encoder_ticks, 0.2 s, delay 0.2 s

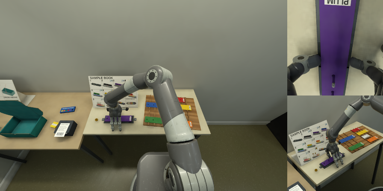R joints -10 66 43 93 137 -54 93, 501 379 23, -1 0 -100, -100 -1 1, 55, tips 0 -40 165, 30 100 174, 0 38 165, -30 99 174. Torso joints 885. Base. Camera 18 157 900, 65 0 -76, 1 -100 0
1933,2793,2534,3103,3605,1430,3102,55,0,-40,165,30,100,174,0,38,165,-30,99,174,885,0,0,2048

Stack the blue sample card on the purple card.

1964,2746,2557,3129,3642,1404,3085,55,0,-40,163,30,113,166,0,38,165,-30,114,165,885,0,0,2048
